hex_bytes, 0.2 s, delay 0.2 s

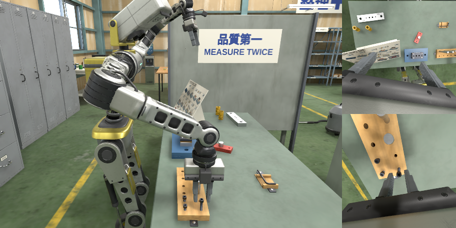R 94 440 557, -1 100 0, 100 1 -1, 28. L 136 -10 1255, 28 96 -8, -28 0 -96, 110. Base. Camera 509, 0 30 95, 100 0 0

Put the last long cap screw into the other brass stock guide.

7FF7FE806800800800FFF800800800800800800000800800800
